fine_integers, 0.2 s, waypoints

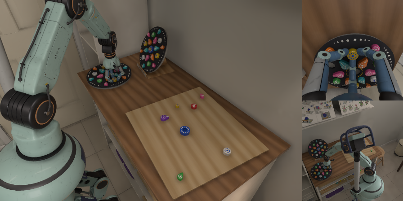R 377 347 29, -1 2 -100, -82 58 2, 23, tips 0 -19 144, 17 10 145, -17 10 146. Base. Camera 66 -633 721, 37 66 -66, 85 -52 -5
37696,34746,2944,14424,-27873,-387,2341,0,-1936,14438,1713,1007,14529,-1720,998,14565,0,0,0

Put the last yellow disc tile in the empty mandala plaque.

37693,34748,2910,14422,-27870,-382,3177,0,-2344,14478,2083,1216,14554,-2092,1217,14590,-1,39,0
